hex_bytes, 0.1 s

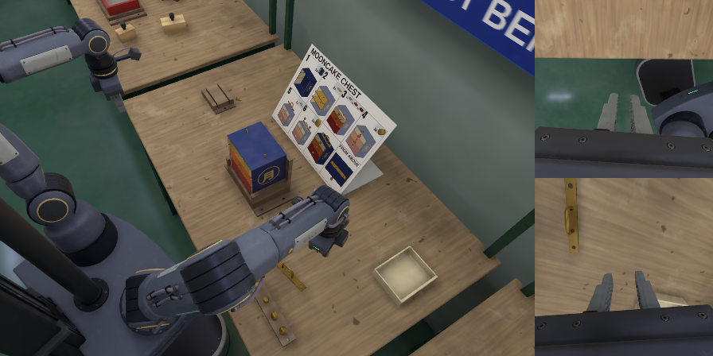R 164 896 408, 15 99 3, 57 -11 82, 30. L -419 763 785, 0 100 0, 43 0 -90, 16. Base. Camera 1023, 0 82 57, 100 0 0

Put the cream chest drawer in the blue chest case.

6D782C84482783D899B9F800800800800800800DA6800800800
